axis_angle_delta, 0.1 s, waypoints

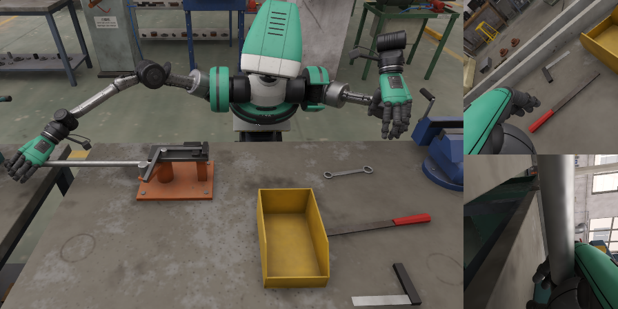R 569 -828 47, 26 -70 -67, 96 12 24, 22, tips 15 28 125, 21 65 125, 4 65 125, -12 66 122, -27 68 109. L 566 264 241, 1 0 -100, -100 0 -1, 96, tips 15 12 123, 21 -106 124, 4 -106 125, -13 -107 122, -28 -104 102. Camera 1270 -167 707, -77 1 -64, 1 100 0

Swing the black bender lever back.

right position: 1.1 0.5 -0.2; rotation: 0.04 0.61 -0.79 4.0; gripper: 0.6; thumb: 0.1 0.8 -0.1; index: 0.0 -0.1 0.0; middle: 0.0 0.0 0.0; ring: 0.0 -0.1 0.0; little: 0.0 -0.1 0.0
left position: 0.1 0.0 -0.1; rotation: 0.24 0.84 -0.49 0.4
